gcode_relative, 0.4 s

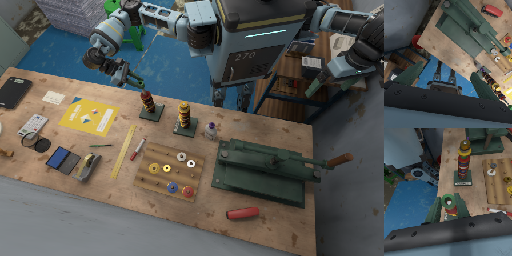R 87 -551 274, 17 69 -71, 97 -23 0, 30. L 427 61 496, 0 0 -100, 0 -100 0, 110. Base. Camera 694 -418 985, -42 7 -91, 20 98 -1

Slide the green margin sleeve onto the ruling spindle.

T1 G91 G1 X-0.1 Y0.8 Z-24.2 A0.0 B0.0 C0.0 S21.3
